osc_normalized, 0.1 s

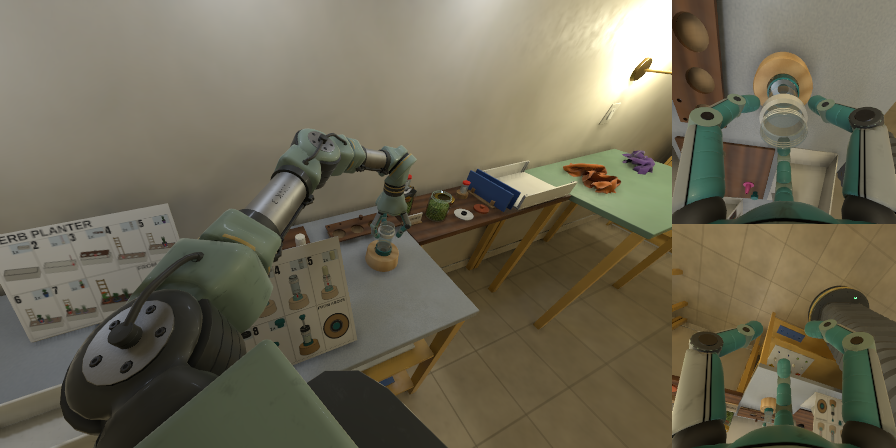R 546 -349 299, 0 0 -100, -88 48 0, 55, tips 0 -36 147, 31 18 147, -31 18 147. L 626 354 147, -1 -1 -100, 30 -96 1, 63, tips 0 39 146, 34 -19 147, -34 -20 146. Base. Head 44 40. Camera 89 61 671, 54 54 -65, 70 -71 0

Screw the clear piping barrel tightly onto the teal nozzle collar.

[0.000, 0.000, 0.000, 0.000, 0.000, 0.000, 0.22, 0.000, 0.000, 0.000, 0.000, 0.000, 0.000, 0.000, 0.000, 0.000, 0.000, 0.000, 0.000, 0.004, 0.006, 0.349, 0.12, 0.000, 0.000, 0.000, 0.000, 0.000, 0.000, 0.000, 0.000, 0.000, 0.000, 0.000, 0.000, 0.000, 0.000]
